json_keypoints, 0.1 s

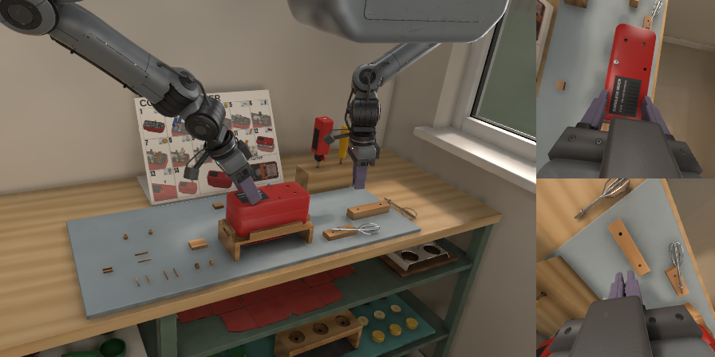R 288 -241 100, -3 -9 -100, -94 33 0, 8. L 228 120 164, 2 -50 -87, -100 -5 0, 60. Base. Camera -599 491 642, 80 -41 -44, -42 -91 7
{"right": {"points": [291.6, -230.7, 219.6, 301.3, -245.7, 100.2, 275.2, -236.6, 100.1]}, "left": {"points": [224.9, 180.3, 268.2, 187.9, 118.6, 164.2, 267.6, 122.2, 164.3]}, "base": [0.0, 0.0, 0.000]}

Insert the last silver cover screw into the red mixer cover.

{"right": {"points": [293.0, -206.9, 243.2, 287.5, -231.0, 125.3, 271.3, -219.3, 125.4]}, "left": {"points": [224.9, 180.0, 266.5, 187.9, 118.3, 162.5, 267.7, 122.0, 162.6]}, "base": [-0.1, 0.1, 0.000]}
